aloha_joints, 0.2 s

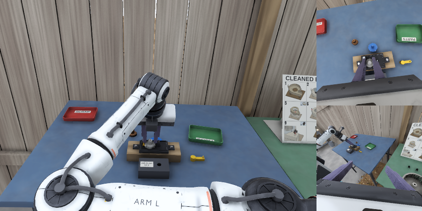R joints 70 40 -18 135 -80 89 45, 334 -53 247, 31 78 -54, 77 -54 -33, 128. L joints 98 110 -78 119 84 -86 -150, 351 550 71, 41 16 -90, 37 -93 0, 24. Torso joints 251. Camera -232 334 520, 84 28 -46, 34 -94 6
[1.705, 1.919, -1.359, 2.081, 1.465, -1.497, -2.612, 0.19, 1.218, 0.695, -0.308, 2.364, -1.397, 1.554, 0.790, 1.00, 0.251]

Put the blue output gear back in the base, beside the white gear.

[1.711, 1.880, -1.302, 2.045, 1.484, -1.556, -2.617, 0.19, 1.218, 0.695, -0.309, 2.363, -1.398, 1.554, 0.790, 1.00, 0.251]
